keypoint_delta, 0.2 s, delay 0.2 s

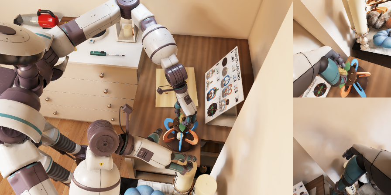R 71 727 368, 55 66 52, 67 2 -74, 119, tips 21 -14 152, 30 130 154, 6 130 155. L 150 1033 680, -10 99 10, -68 -14 71, 29, tips 21 -33 153, 34 -82 154, 9 -83 155. Base. Camera 1253, -2 79 62, 100 3 0

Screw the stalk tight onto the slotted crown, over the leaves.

R500500501500501499500501499t500500500i500500500m500500500 L504500511484501454503499509t500501500i500501500m500500499 B500500500
